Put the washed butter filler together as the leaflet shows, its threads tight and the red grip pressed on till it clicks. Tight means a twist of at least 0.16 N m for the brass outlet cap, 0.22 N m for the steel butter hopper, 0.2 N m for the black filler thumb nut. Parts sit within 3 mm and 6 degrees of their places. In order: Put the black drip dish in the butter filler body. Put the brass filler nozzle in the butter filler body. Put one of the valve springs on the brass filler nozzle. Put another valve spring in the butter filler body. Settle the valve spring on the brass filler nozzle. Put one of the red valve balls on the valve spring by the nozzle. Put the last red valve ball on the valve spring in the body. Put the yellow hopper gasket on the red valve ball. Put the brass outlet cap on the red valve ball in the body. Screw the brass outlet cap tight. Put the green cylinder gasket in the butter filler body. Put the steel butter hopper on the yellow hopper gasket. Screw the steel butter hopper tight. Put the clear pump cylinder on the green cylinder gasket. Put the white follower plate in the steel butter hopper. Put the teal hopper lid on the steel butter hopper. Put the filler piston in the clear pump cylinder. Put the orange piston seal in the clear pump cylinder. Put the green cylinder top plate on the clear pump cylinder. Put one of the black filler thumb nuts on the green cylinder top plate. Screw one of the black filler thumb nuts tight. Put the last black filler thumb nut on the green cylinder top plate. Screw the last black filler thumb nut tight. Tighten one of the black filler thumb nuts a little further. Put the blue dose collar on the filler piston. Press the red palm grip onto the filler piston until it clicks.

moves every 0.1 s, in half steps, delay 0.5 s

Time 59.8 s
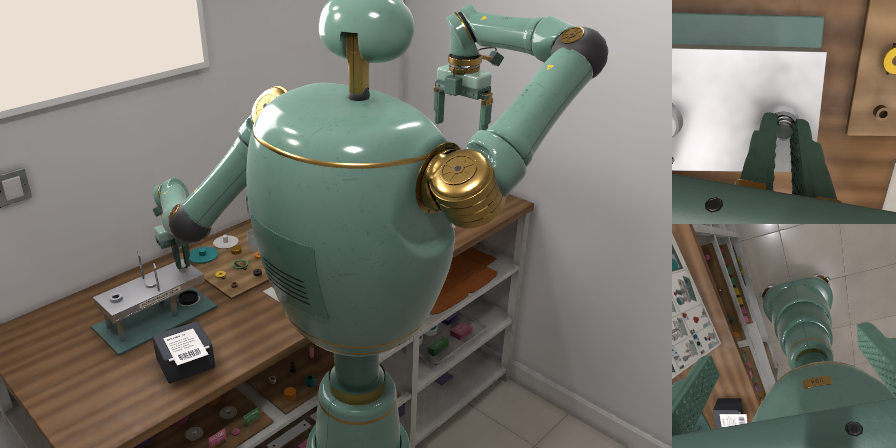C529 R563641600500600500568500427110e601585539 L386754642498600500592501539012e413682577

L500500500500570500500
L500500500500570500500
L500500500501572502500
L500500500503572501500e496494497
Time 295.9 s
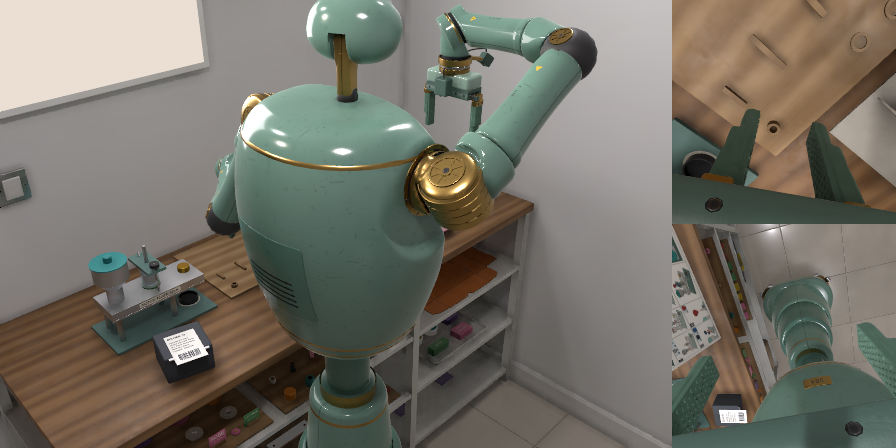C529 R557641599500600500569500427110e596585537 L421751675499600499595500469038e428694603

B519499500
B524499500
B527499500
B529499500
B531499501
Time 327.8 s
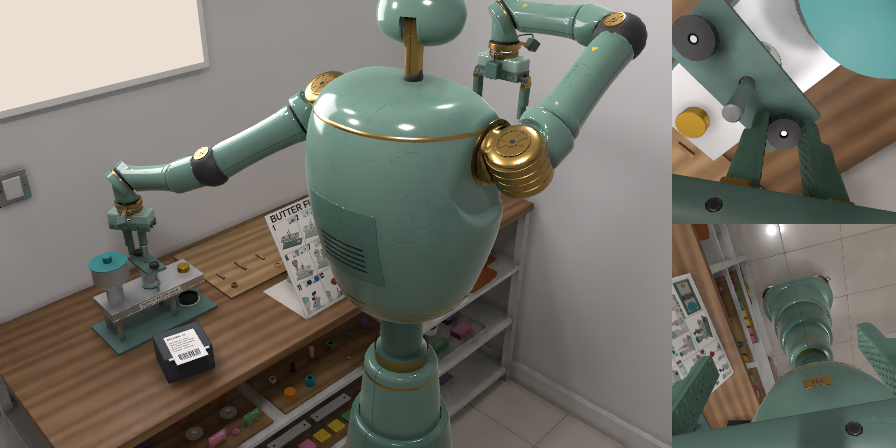C529 R589641626500600500569500427110e627585564 L360737632499600498408499539024e424662603

L502500499499620498500
L502500499500620500500
L502500499500620500500
L502500499500622500500
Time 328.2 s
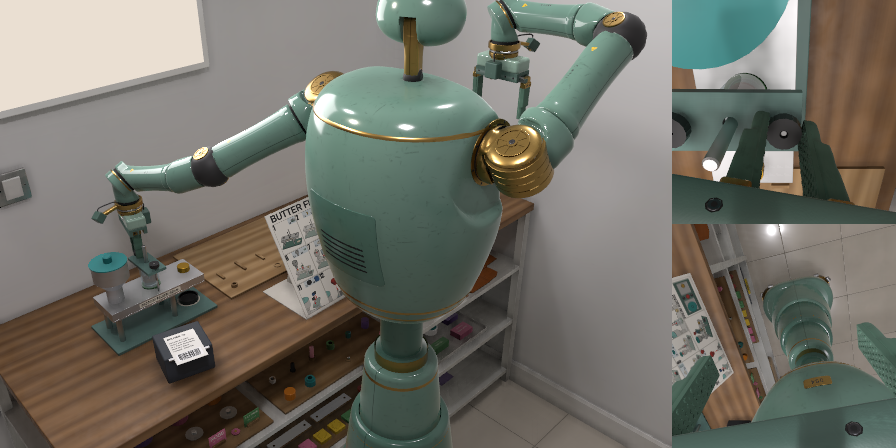C529 R588641626500600500569500427110e627585564 L360737632498600499472501596024e424662603

L502500499499622498500
L502500499499620498500
L502500499500620500500
L502500499500620500500
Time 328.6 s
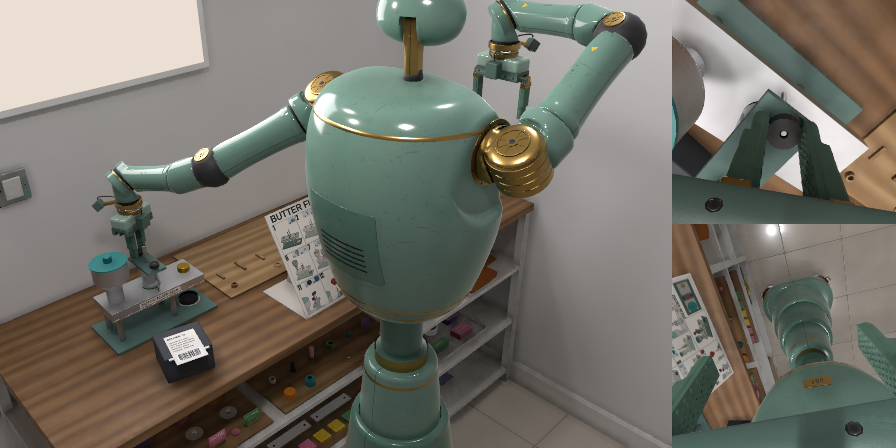C529 R588641626500600500569500427110e627585564 L360737632498600499556502583024e424662603

L502500499500620500500
L502500499500620500500
L502500499500620500500
L502500499500620500500
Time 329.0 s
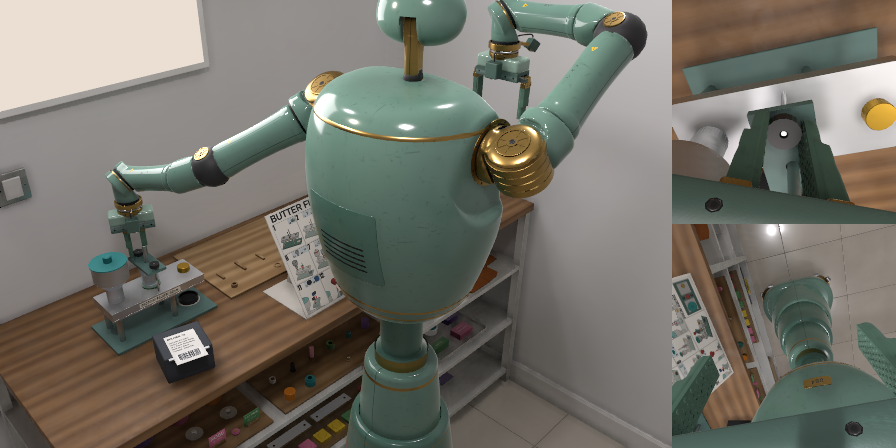C529 R589641626500600500569500427110e627585564 L360737632499600499600501509024e424662604

L502500499500620500500
L500500500500620500500
L500500500500622500500
L500500500500602500500
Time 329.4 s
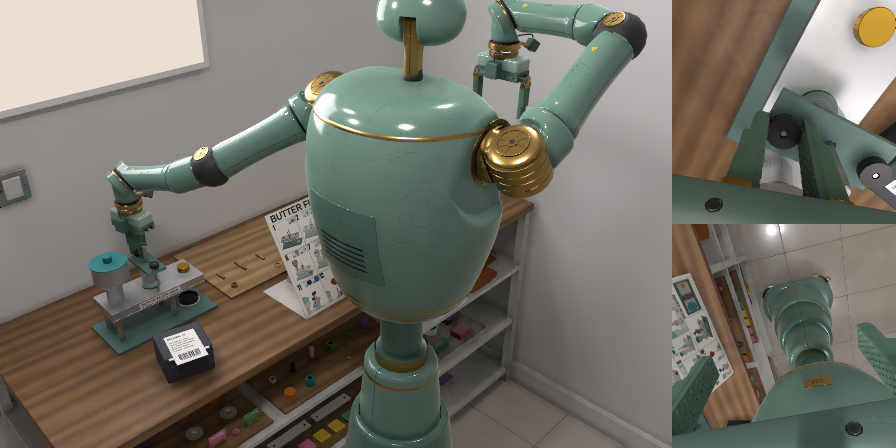C529 R588641626500600500569500427110e627585564 L360737632499600499570500429024e424662604

L500500500500556500500
L500500500500518500500
hold
hold
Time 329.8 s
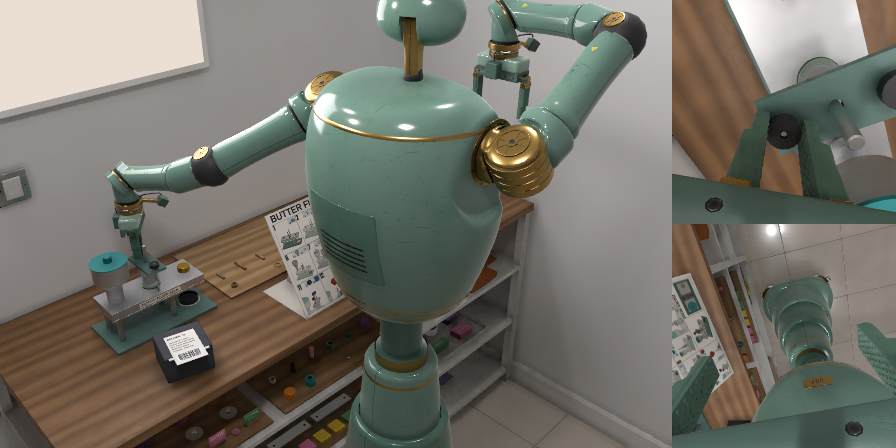C529 R589641626500600500569500427110e627585564 L360737632499600499489498401024e424662604

L500500500500500500510
hold
hold
hold
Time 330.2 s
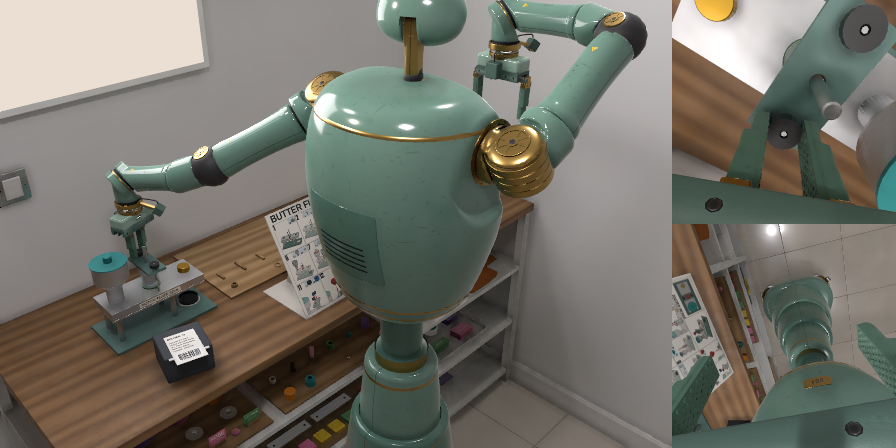C529 R589641626500600500569500427110e627585564 L360737632499600499454498411024e424661604

L502500499500482500500
L502500499500436500500
L499500498500396500500
L499498498500382500500
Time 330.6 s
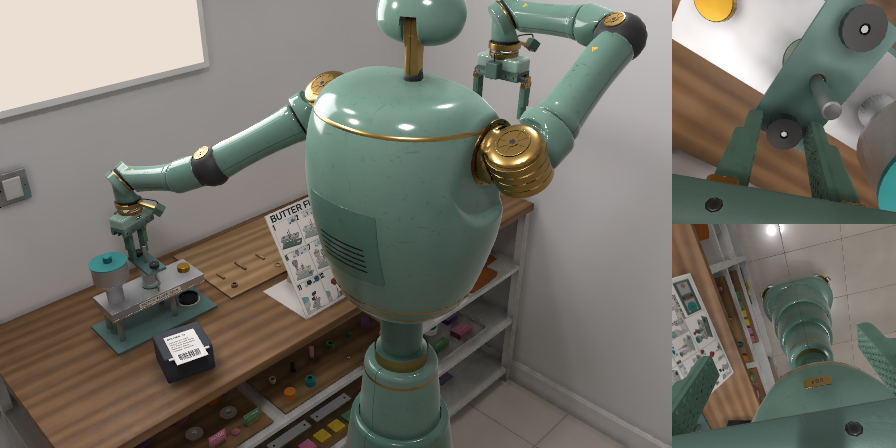C529 R589641626500600500569500427110e627585564 L360737632499600499454498411034e424662604

L500498500500380500500
L500498500500380500500e503506501
L500500500500380500500
L502500499500380500500
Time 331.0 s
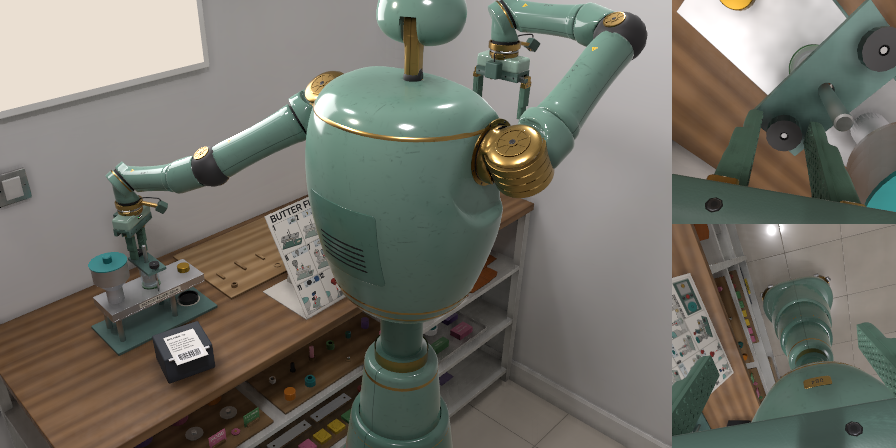C529 R589641626500600500569500427110e627585564 L360737632499600499494499400034e424661604

L502500499500380500500
L500498500500380500500
L500498500500380500500
L500500500500380500500
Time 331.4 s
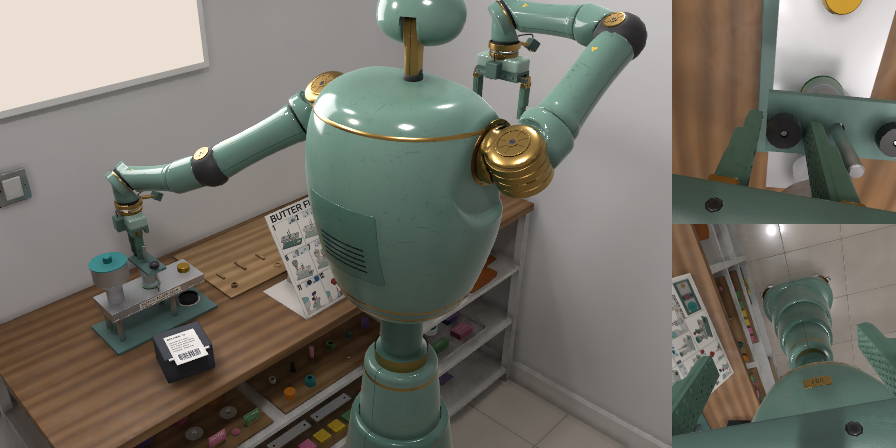C529 R589641626500600500569500427110e627585564 L360737632499600499573500432034e424662604

L502500499499380498500
L500498500500380500500
L500498500500380500500
L501500497500380500500
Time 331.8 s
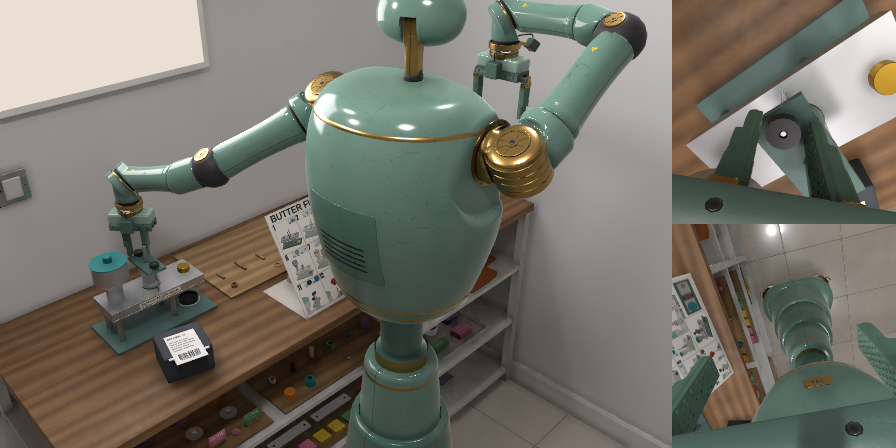C529 R589641626500600500569500427110e627585564 L360737632498600499599502514034e424662603

L500500500500380500500
L500500500500380500500e504506503
L500498500500380500500
L502500499500380500500
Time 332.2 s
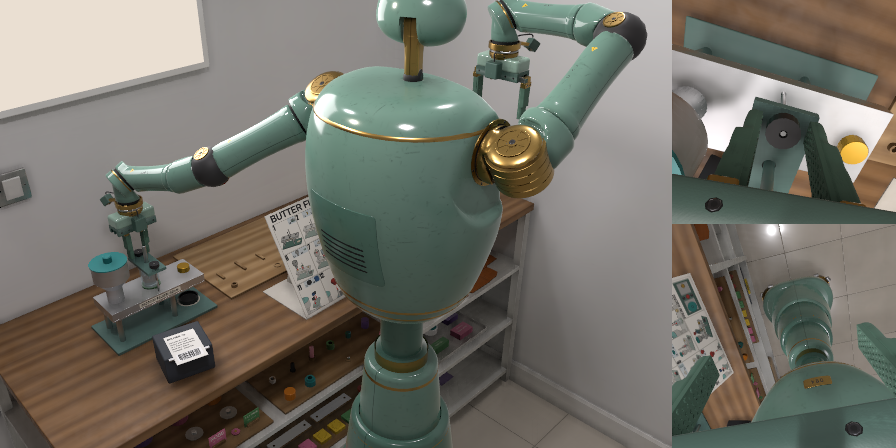C529 R589641626500600500569500427110e627585564 L360737632499600498552502585034e424662604

L500498500501380502500
L500500500501380502500
L499500498500380500500
L500500500500380500500
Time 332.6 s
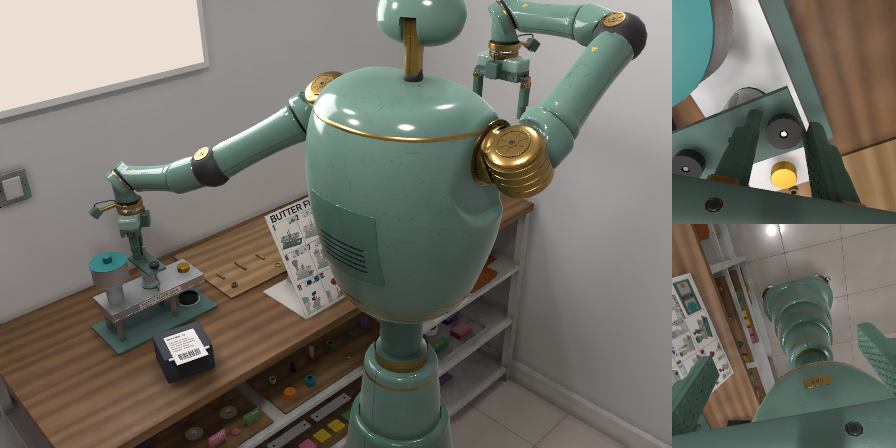C529 R589641626500600500569500427110e627585564 L360737632499600498478501597034e424662604

L500498500500398500500
L500498500500444500500
hold
hold
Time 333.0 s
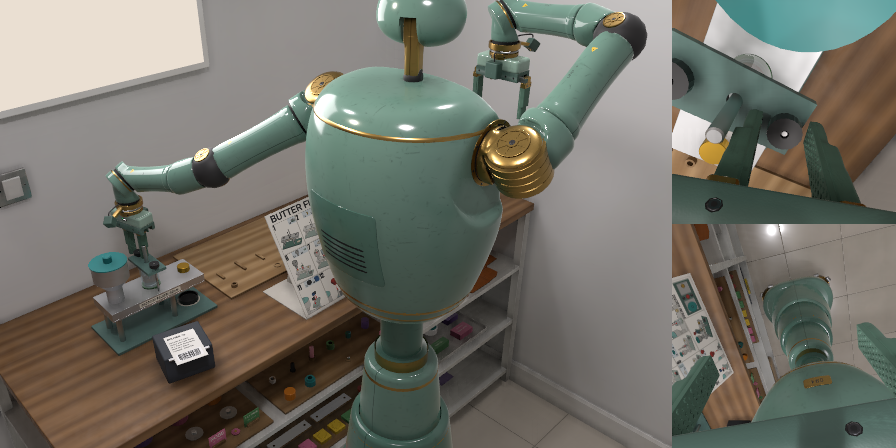C529 R589641626500600500569500427110e627585564 L360737632499600498406499534034e424662604

L502500499500500500466
hold
hold
hold
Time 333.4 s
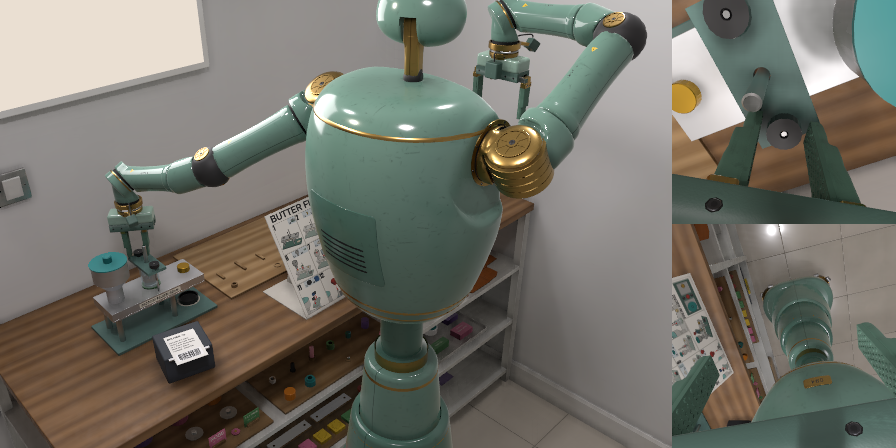C529 R589641626500600500569500427110e627585564 L360737632499600498401499488034e424662604

L502500499500504500500
L502500499500538500500
L502500499500582500500
L502500499500606500500
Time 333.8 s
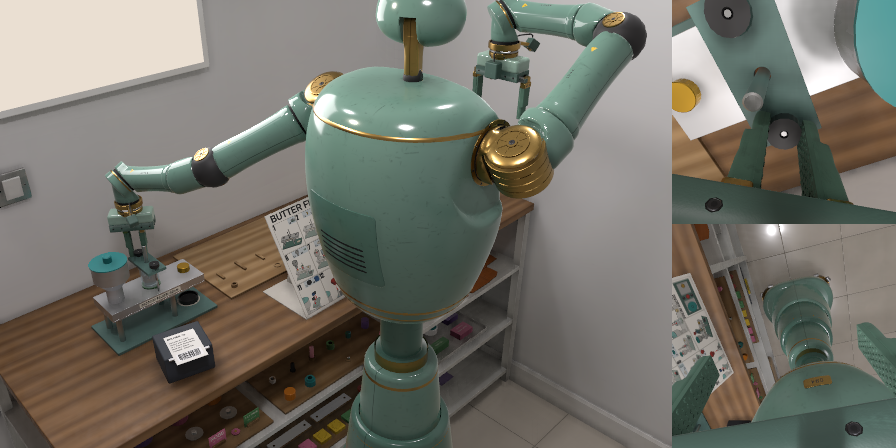C529 R588641626500600500569500427110e627585564 L360737632499600498401499488023e424662604

L502500499500612500500
L502500499500614500500
L502500499500614500500
L502500499500614500500
L502500499500614500500
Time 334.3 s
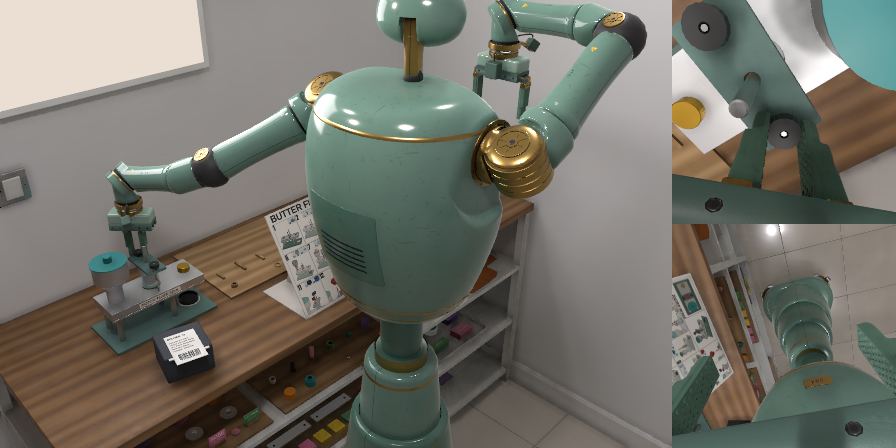C529 R588641626500600500569500427110e627585564 L360737632499600499403499526023e424662603

L502500499500614500500
L502500499500612500500
L502500499500612500500
L502500499500614500500
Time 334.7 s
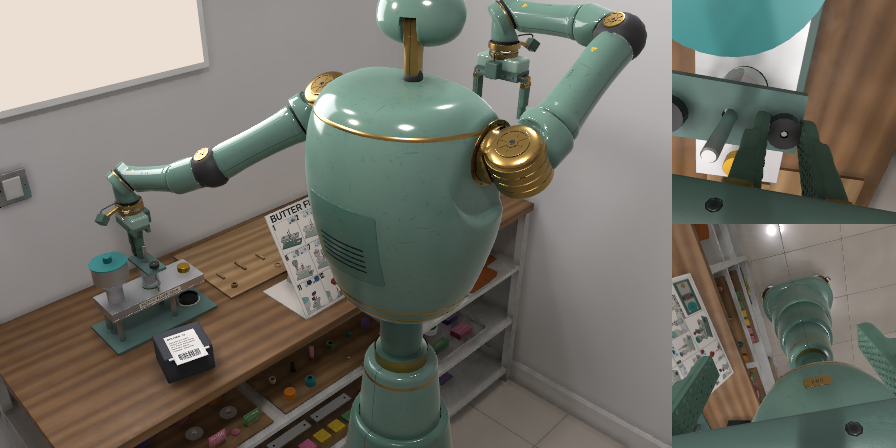C529 R588641626500600500569500427110e627585564 L360737632499600499445500584023e424662603

L502500499500614500500
L502500499500612500500
L502500499500612500500
L502500499500614500500
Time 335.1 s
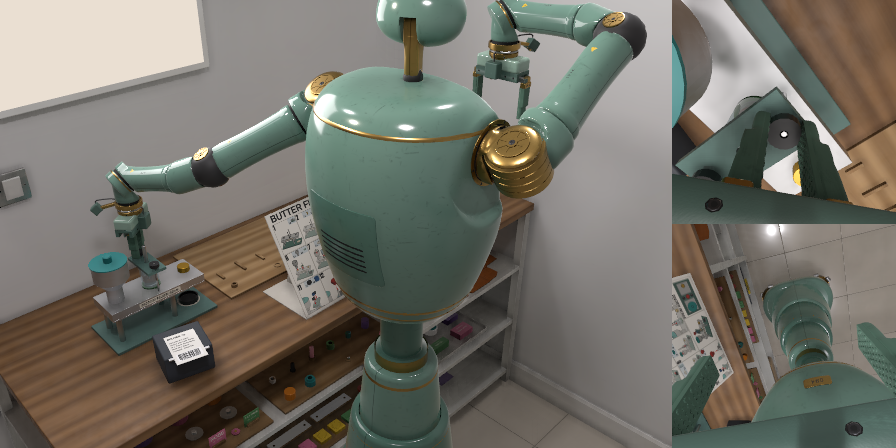C529 R588641626500600500569500427110e627585564 L360737632499600499535501594023e424662603

L502500499500614500500
L502500499500614500500
L502500499500612500500
L502500499500612500500
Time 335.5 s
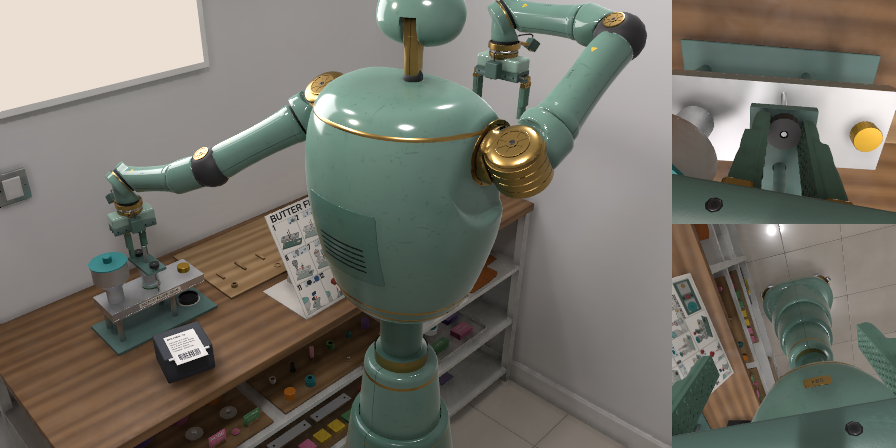C529 R588641626500600500569500427110e627585564 L360737632499600499593501537023e424662603

L502500499500592500500
L502500499500566500500
L502500499500552500500
L502500499500548500500
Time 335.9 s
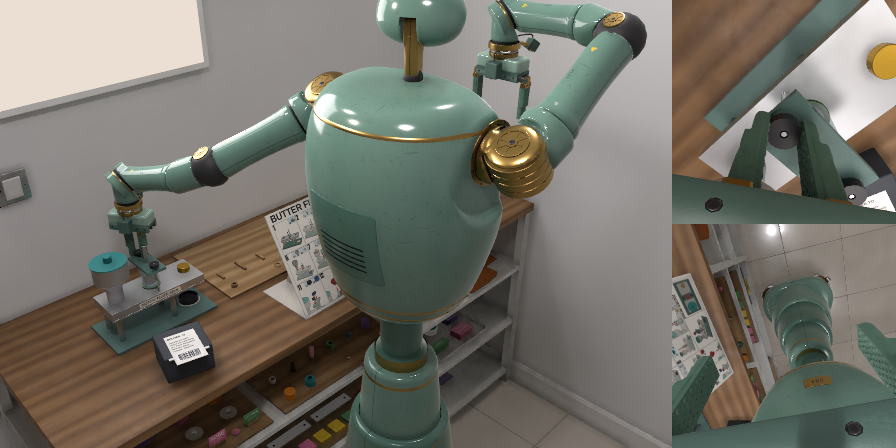C529 R588641626500600500569500427110e627585564 L360737632499600499590500456023e424662604

L502500499500548500500
L502500499500548500500
L502500499500534500500
hold
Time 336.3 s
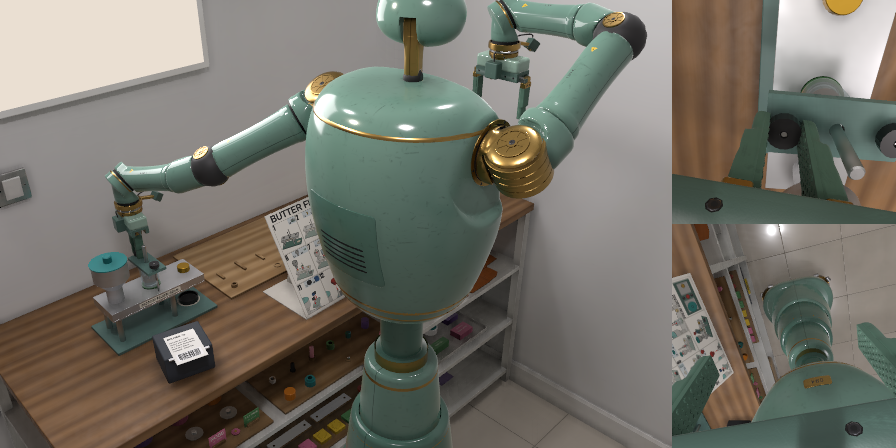C529 R588641626500600500569500427110e627585564 L360737632499600499549499413023e423662604

hold
L502500499500502500515
hold
hold
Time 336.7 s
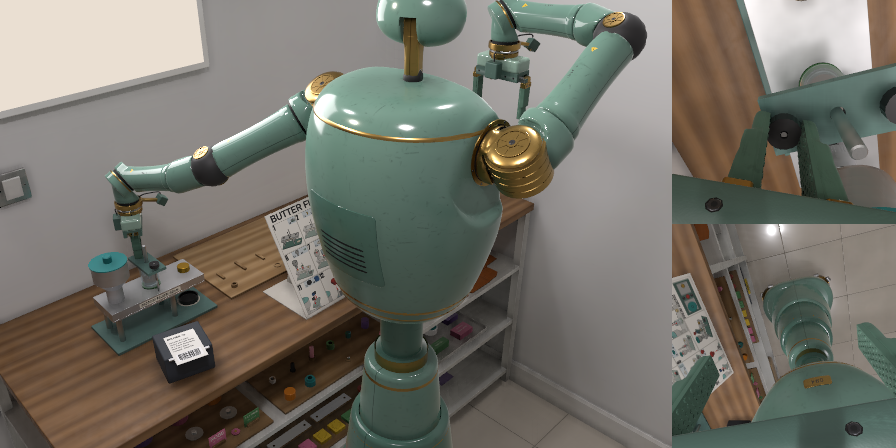C529 R589641626500600500569500427110e627585564 L360737632499600499518499402023e424662604

hold
L500498500
L500484500500494500500e504504495
L500464500500486500500e505506488
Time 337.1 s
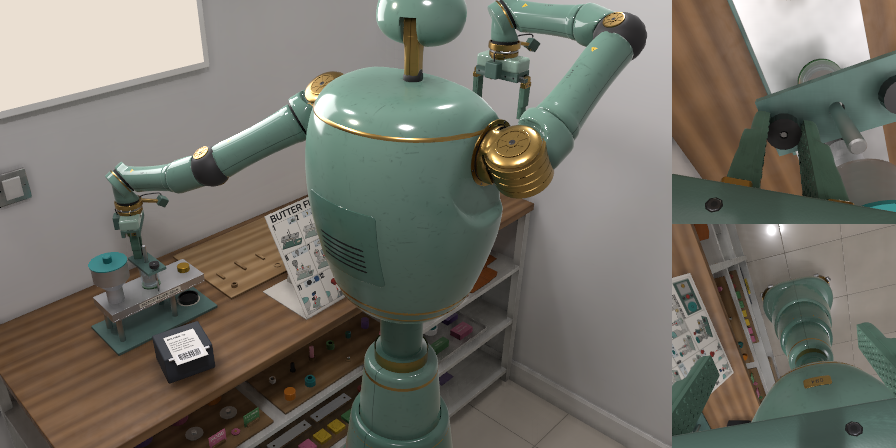C529 R589641626500600500569500427110e627585564 L360737632499600499515499401038e424662603

L500442500500466500500e506506481
L501424497500442500500e506508481
L507424492500434500500e510516481
L516434483499436498500e512514476
L530454466499436498500e518516454
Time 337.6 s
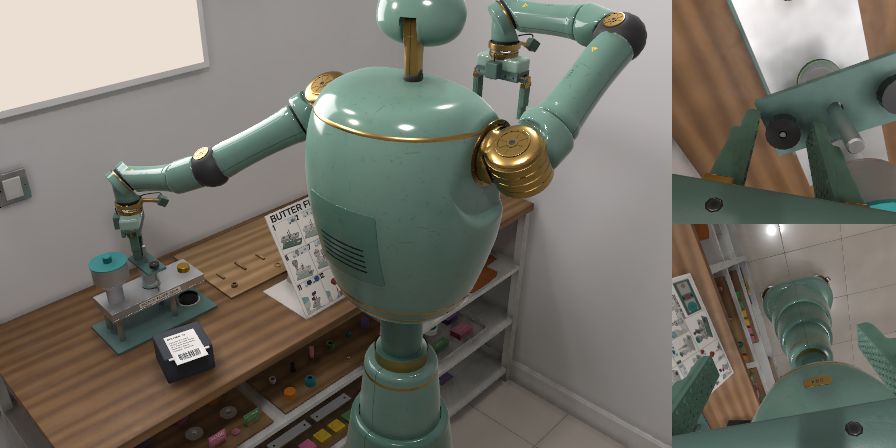C529 R588641626500600500569500427110e627585564 L360735632499600499518499402038e424662602

L543474452499434498500e527518436
L550498444499434498500e534520432
L549514447499436498500e539522441
L537536460501438497500e537526462
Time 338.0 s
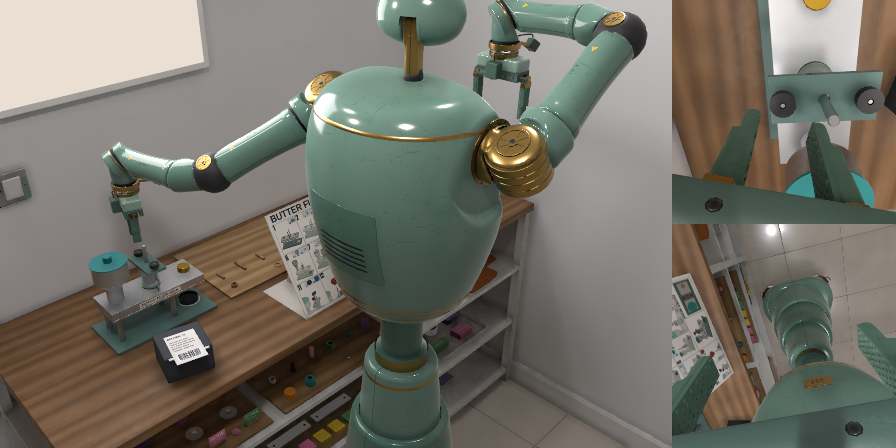C529 R589641626500600500569500427110e627585564 L361722632498600499549500413038e426664598

L525556475501438497500e531530486
L514572488499440498500e523532506
L504578495499444498500e517532518
L502566499500462500500
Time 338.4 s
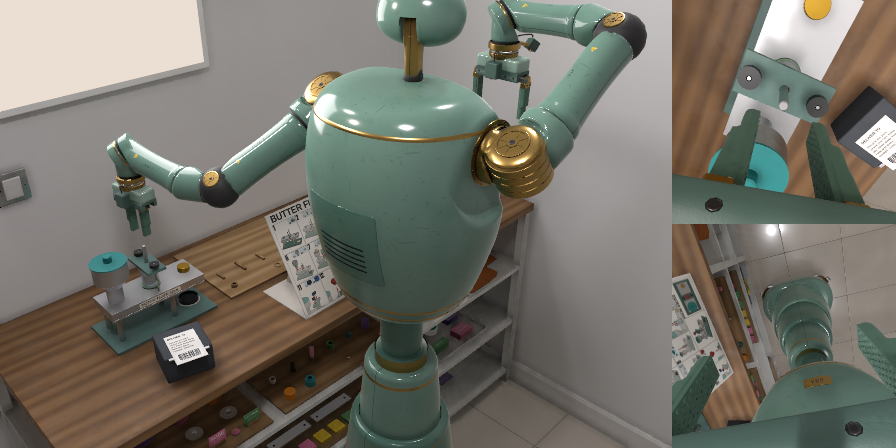C529 R589641626500600500569500427110e627585564 L370716622498600499587501450038e433669583

L500546500
L500524500
hold
hold
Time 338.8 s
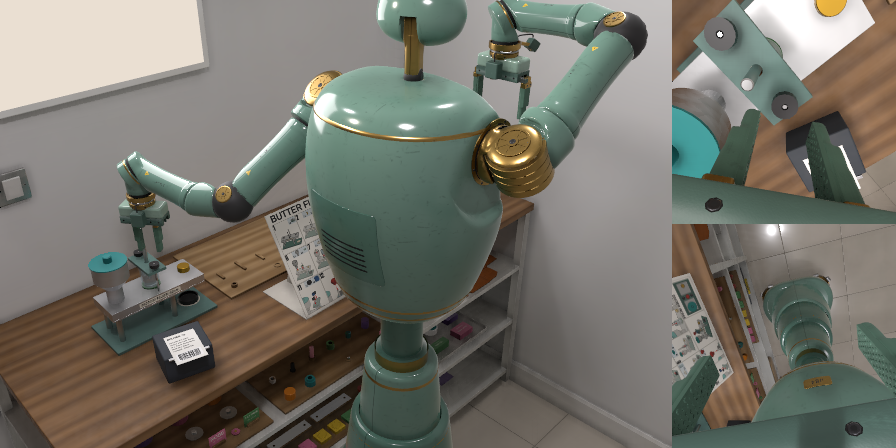C529 R589641626500600500569500427110e627585564 L374726617499600499599501487038e438674582

hold
L500500500500500500462
hold
hold
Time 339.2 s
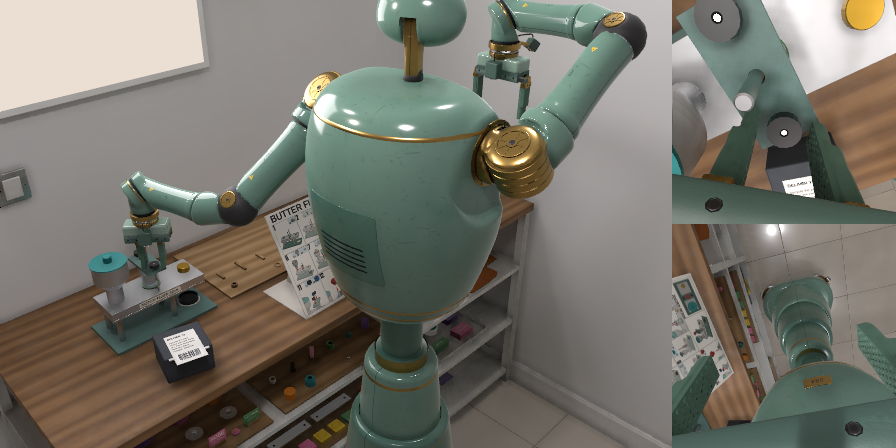C529 R589641626500600500569500427110e627585564 L374737617499600499600501504038e440678585

hold
L500498500500506500500
L500498500500520500500
L501498502500534500500
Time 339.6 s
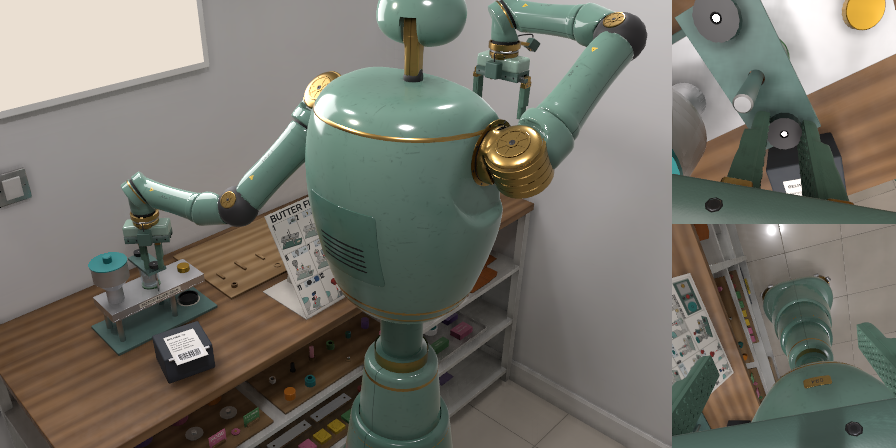C529 R589641626500600500569500427110e627585564 L374737617499600499600501504023e440678585

L501498502500538500500
L501498502500534500500
L500498500500526500500
L500498500500518500500
L501498502500514500500
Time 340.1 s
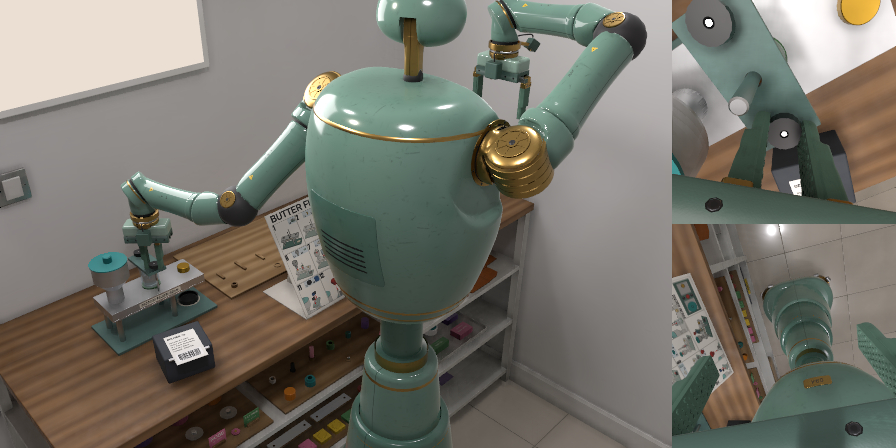C529 R589641626500600500569500427110e627585564 L374737617499600499600501491023e439678585

L501498502500514500500
L501498502500514500500
L501498502500512500500
L501498502500508500500
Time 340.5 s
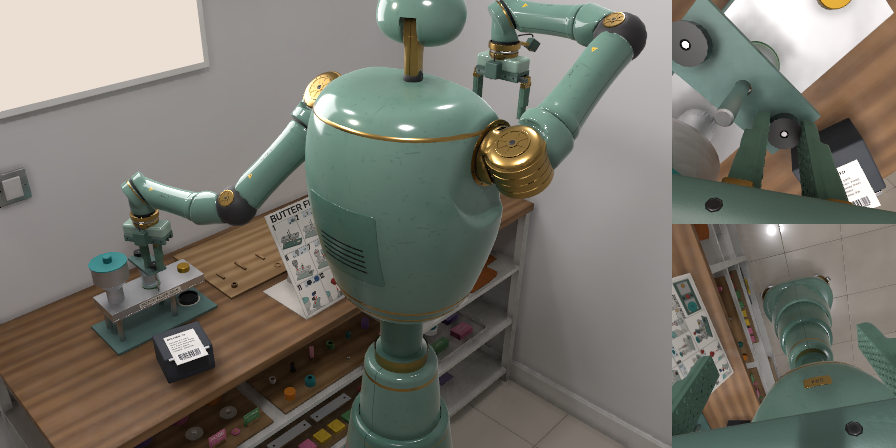C529 R589641626500600500569500427110e627585564 L374737617499600499596501473023e439677584

hold
hold
L501498502502514499500
L501498502502526499500
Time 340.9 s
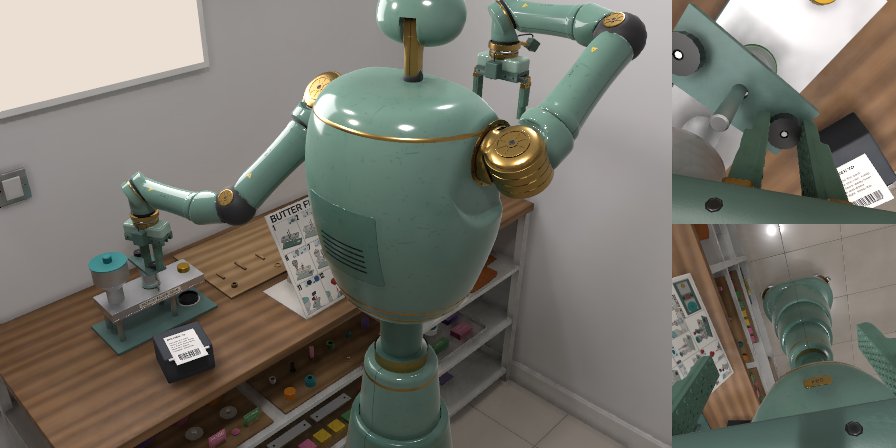C529 R588641626500600500569500427110e627585564 L374737617499600498594500465023e439677584

L501498502500530500500
L501498502500530500500e503502501
L501496502500520500500
hold
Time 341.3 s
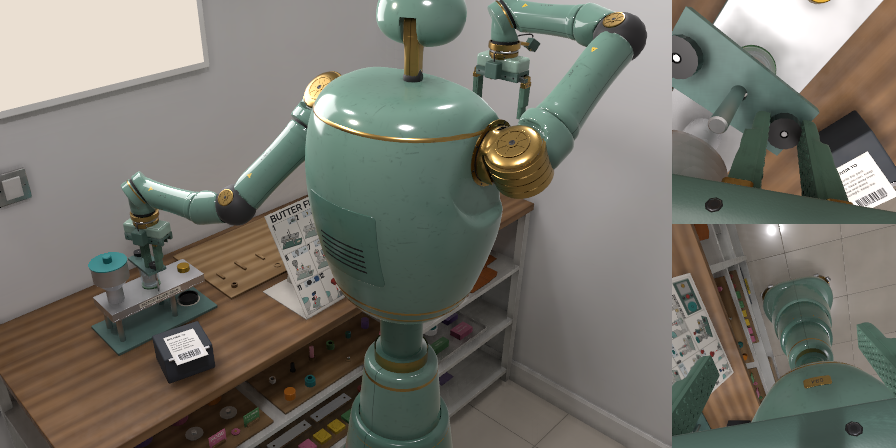C529 R588641626500600500569500427110e627585564 L374737617499600498593500463023e439677584

hold
L501496502500504500511
hold
hold
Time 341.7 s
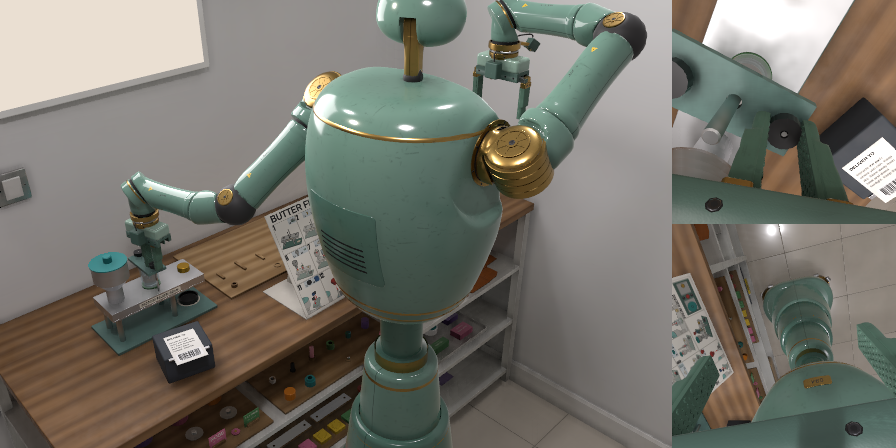C529 R588641626500600500569500427110e627585564 L374737617499600498583500445023e439677584

L499500498
L499498498
L503484501500498500500
L508470507500496500500
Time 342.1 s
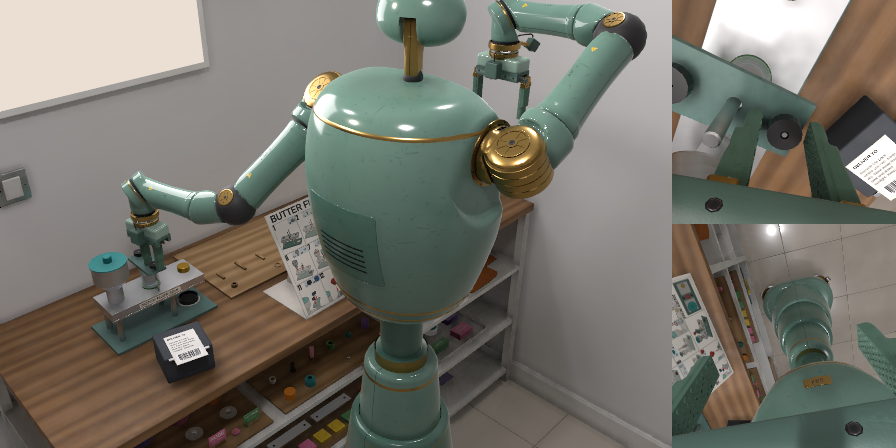C529 R589641626500600500569500427110e627585564 L374737617499600498582500443034e439676584

L519466524500490500500
L534468543502484499500
L552470563502478499500e507510505
L565470579499474498500e505510513
